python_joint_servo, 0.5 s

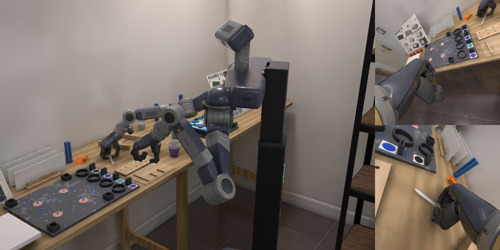R joints 10 62 -64 43 62 -50 -16, 670 -35 -3, 0 0 -100, 77 64 0, 3, tips 18 33 106, 18 59 107, 6 43 71, -10 40 62, -21 39 56. L joints 98 57 -47 127 74 -105 7, 322 381 220, 0 0 -100, -100 0 0, 15, tips 17 -26 107, 17 -68 108, 6 -44 74, -10 -40 66, -21 -39 60. Torso joints 565. Base. Camera -195 1729 934, 24 -90 -36, -97 -26 0
right.servo_j([0.178, 1.078, -1.109, 0.756, 1.079, -0.867, -0.281])
right.gripper.move(0.003)
right.move_thumb(0.018, 0.033, 0.106)
right.move_index(0.018, 0.059, 0.107)
right.move_middle(0.006, 0.043, 0.071)
right.move_ring(-0.010, 0.040, 0.062)
right.move_little(-0.021, 0.039, 0.056)
left.servo_j([1.713, 0.986, -0.812, 2.214, 1.297, -1.840, 0.121])
left.gripper.move(0.015)
left.move_thumb(0.017, -0.026, 0.107)
left.move_index(0.017, -0.068, 0.108)
left.move_middle(0.006, -0.044, 0.074)
left.move_ring(-0.010, -0.040, 0.066)
left.move_little(-0.021, -0.039, 0.060)
torso.move(0.565)
base.move(0.000, 0.000, 0.000)

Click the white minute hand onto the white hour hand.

right.servo_j([0.343, 1.116, -1.168, 1.133, 0.826, -1.078, 0.261])
right.gripper.move(0.000)
right.move_thumb(0.018, 0.037, 0.104)
right.move_index(0.019, 0.052, 0.104)
right.move_middle(0.006, 0.043, 0.065)
right.move_ring(-0.009, 0.041, 0.057)
right.move_little(-0.021, 0.040, 0.052)
left.servo_j([1.712, 0.989, -0.809, 2.215, 1.300, -1.842, 0.124])
left.move_middle(0.006, -0.044, 0.073)
